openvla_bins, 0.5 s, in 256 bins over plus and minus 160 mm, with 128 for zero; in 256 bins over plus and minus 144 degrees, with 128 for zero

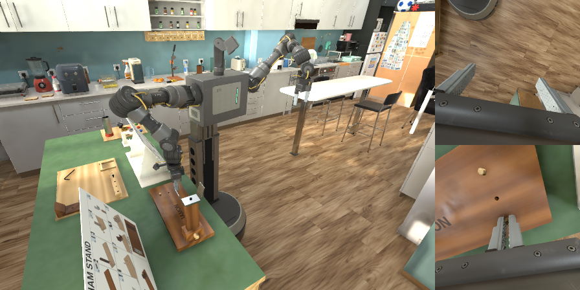R -210 215 1142, -1 88 48, -33 -45 83, 7. L 543 -284 1466, -1 88 48, 78 -29 55, 110. Base. Camera 1638, 1 -88 -48

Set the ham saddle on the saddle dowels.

128 126 127 128 128 128 46 128 128 128 128 128 128 255 128 128 128
